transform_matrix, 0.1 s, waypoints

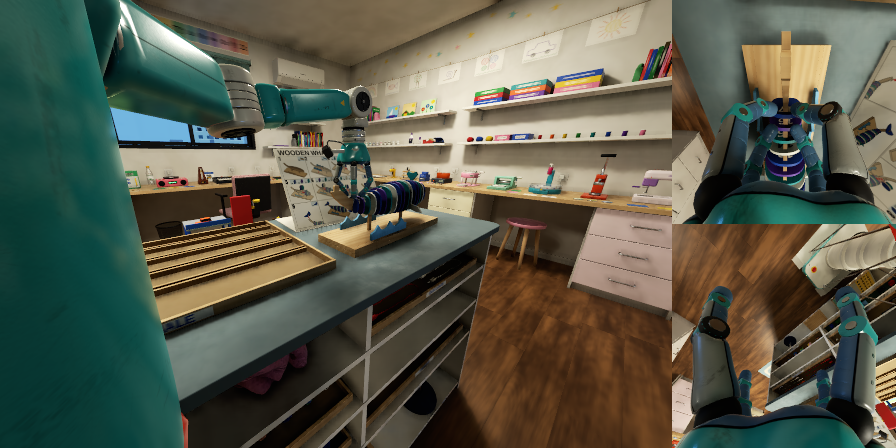R 372 -196 1179, 0 0 -100, 0 100 0, 126, tips 0 -73 123, 72 0 123, 0 72 123, -72 0 123. L 546 516 988, 2 -2 -100, -74 67 -2, 25, tips 0 19 123, 19 0 123, 0 -19 123, -19 0 123. Base. Head 52 17. Camera 135 73 1087, 59 75 -30, 78 -62 0
right matrix: -1.000 0.000 -0.003 0.372 0.000 1.000 0.001 -0.196 0.003 0.001 -1.000 1.179; gripper: 0.126; thumb: 0.000 -0.073 0.123; index: 0.072 0.000 0.123; middle: 0.000 0.072 0.123; ring: -0.072 0.000 0.123
left matrix: -0.667 -0.745 0.016 0.546 -0.745 0.667 -0.017 0.516 0.003 -0.023 -1.000 0.988; gripper: 0.025; thumb: 0.000 0.019 0.123; index: 0.019 0.000 0.123; middle: 0.000 -0.019 0.123; ring: -0.019 0.000 0.123
base: 0.000 0.000 0.000
head: 0.901 0.302

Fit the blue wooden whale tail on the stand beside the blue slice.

right matrix: -1.000 0.000 -0.002 0.372 0.000 1.000 0.001 -0.196 0.002 0.001 -1.000 1.179
left matrix: -0.667 -0.745 0.005 0.546 -0.745 0.667 -0.007 0.517 0.002 -0.008 -1.000 1.000; gripper: 0.026; thumb: 0.000 0.020 0.123; index: 0.020 0.000 0.123; middle: 0.000 -0.020 0.123
base: -0.001 0.000 0.000
head: 0.896 0.301
